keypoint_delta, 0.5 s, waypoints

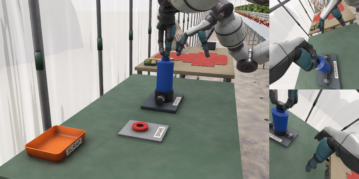R 295 217 1276, 0 100 0, -95 0 31, 119, tips 21 -14 152, 30 130 154, 6 130 155. L 135 175 1078, 0 100 -1, 14 -1 -99, 22, tips 21 -36 153, 34 -78 154, 9 -78 154. Base. Camera 1171, 0 31 95, 100 -1 0

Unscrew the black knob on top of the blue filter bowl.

R500500500t500500500 L499501500515500524487500478t504472491i498513496m500511496 B500500500
